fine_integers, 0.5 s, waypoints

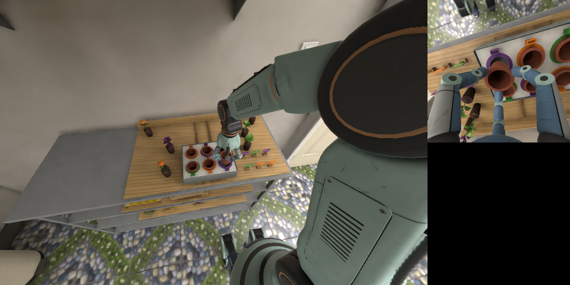R 378 86 132, -1 0 -100, 71 70 -1, 48, tips 0 -31 146, 29 17 146, -28 16 146. Base. Camera 48 198 668, 60 -10 -79, -16 -99 0
37804,8636,13151,-12065,-28862,42,4844,0,-3118,14633,2859,1677,14621,-2806,1608,14614,0,0,0

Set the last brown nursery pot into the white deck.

37711,8761,12020,-12071,-28860,-4,3425,0,-2059,14301,1624,874,14156,-1535,773,14196,0,12,0
